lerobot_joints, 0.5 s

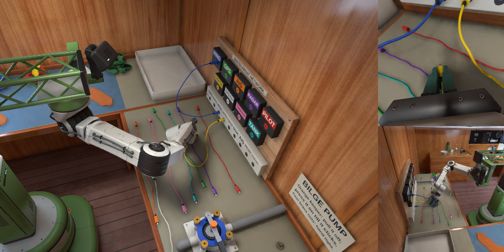R joints 56 94 -114 109 -131 24 48, 860 40 820, 61 42 -67, 56 -83 0, 14. Torso joints 331. Base. Camera 453 -827 1865, 28 64 -71, 94 -34 5
{"j1.pos": 56.0, "j2.pos": 94.3, "j3.pos": -114.2, "j4.pos": 109.5, "j5.pos": -131.3, "j6.pos": 24.0, "j7.pos": 47.7, "grip.pos": 14, "t1.pos": 330.5, "forward.pos": 0.0, "left.pos": 0.0, "turn_left.pos": 0.0}

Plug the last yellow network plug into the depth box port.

{"j1.pos": 56.0, "j2.pos": 100.7, "j3.pos": -113.1, "j4.pos": 111.5, "j5.pos": -125.9, "j6.pos": 22.9, "j7.pos": 48.3, "grip.pos": 0, "t1.pos": 334.1, "forward.pos": 0.2, "left.pos": 0.0, "turn_left.pos": 0.0}
